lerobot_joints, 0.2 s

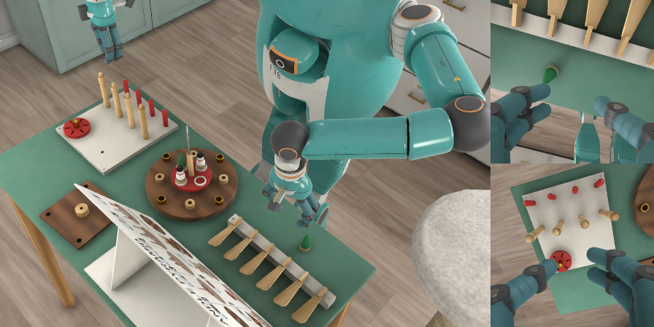R joints 83 90 -56 108 103 -97 -33, 420 -356 242, 1 0 -100, 29 96 0, 30, tips 0 -24 146, 12 23 147, -12 23 146. L joints 95 64 -87 107 -82 81 -22, 431 211 103, -11 7 -99, 11 -99 -8, 44, tips 0 31 145, 12 -30 146, -12 -30 147. Torso joints 470. Base. Camera 1012 501 976, -54 -39 -75, -62 78 4
{"right_j1.pos": 83.0, "right_j2.pos": 89.8, "right_j3.pos": -55.7, "right_j4.pos": 108.1, "right_j5.pos": 103.4, "right_j6.pos": -97.0, "right_j7.pos": -32.6, "right_grip.pos": 24, "right_thumb_x.pos": 0.0, "right_thumb_y.pos": -23.9, "right_thumb_z.pos": 145.8, "right_index_x.pos": 11.5, "right_index_y.pos": 22.8, "right_index_z.pos": 146.6, "right_middle_x.pos": -11.5, "right_middle_y.pos": 23.0, "right_middle_z.pos": 146.3, "left_j1.pos": 95.5, "left_j2.pos": 64.3, "left_j3.pos": -87.0, "left_j4.pos": 106.6, "left_j5.pos": -82.3, "left_j6.pos": 81.4, "left_j7.pos": -22.4, "left_grip.pos": 35, "left_thumb_x.pos": 0.0, "left_thumb_y.pos": 30.8, "left_thumb_z.pos": 145.2, "left_index_x.pos": 11.5, "left_index_y.pos": -30.1, "left_index_z.pos": 146.2, "left_middle_x.pos": -11.5, "left_middle_y.pos": -29.7, "left_middle_z.pos": 146.6, "t1.pos": 470.5, "forward.pos": 0.0, "left.pos": 0.0, "turn_left.pos": 0.0}

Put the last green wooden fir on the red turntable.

{"right_j1.pos": 83.0, "right_j2.pos": 89.8, "right_j3.pos": -55.7, "right_j4.pos": 108.1, "right_j5.pos": 103.4, "right_j6.pos": -97.0, "right_j7.pos": -32.7, "right_grip.pos": 23, "right_thumb_x.pos": 0.0, "right_thumb_y.pos": -23.2, "right_thumb_z.pos": 145.8, "right_index_x.pos": 11.5, "right_index_y.pos": 23.0, "right_index_z.pos": 146.5, "right_middle_x.pos": -11.5, "right_middle_y.pos": 23.1, "right_middle_z.pos": 146.2, "left_j1.pos": 91.7, "left_j2.pos": 69.2, "left_j3.pos": -87.9, "left_j4.pos": 108.0, "left_j5.pos": -83.5, "left_j6.pos": 78.0, "left_j7.pos": -14.1, "left_grip.pos": 35, "left_thumb_x.pos": 0.0, "left_thumb_y.pos": 30.6, "left_thumb_z.pos": 145.1, "left_index_x.pos": 11.5, "left_index_y.pos": -29.4, "left_index_z.pos": 146.2, "left_middle_x.pos": -11.5, "left_middle_y.pos": -29.8, "left_middle_z.pos": 146.5, "t1.pos": 470.5, "forward.pos": -0.1, "left.pos": 0.0, "turn_left.pos": 0.0}
